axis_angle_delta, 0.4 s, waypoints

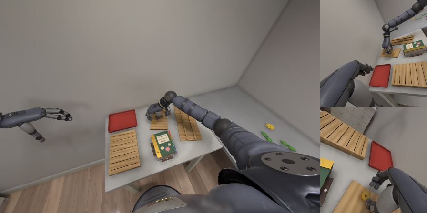R 564 -124 59, 0 0 -100, 34 94 0, 30, tips 16 25 124, 24 70 125, 6 71 125, -10 40 65, -21 39 59. L 484 315 281, 0 -24 -97, -51 84 -21, 96, tips 15 12 123, 21 -106 124, 4 -106 125, -13 -107 122, -28 -104 102. Base. Camera 126 -25 671, 64 -21 -74, -31 -95 0

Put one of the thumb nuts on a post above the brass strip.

right position: 0.0 -0.1 -0.8; rotation: -0.03 -0.01 -1.00 0.5; gripper: 3.6; thumb: 0.0 -0.4 0.1; index: 0.0 0.2 0.0; middle: 0.0 0.1 0.0; ring: 0.0 0.0 0.1; little: 0.0 0.0 0.1
left position: 0.0 0.0 0.0
base: 0.0 0.0 0.0
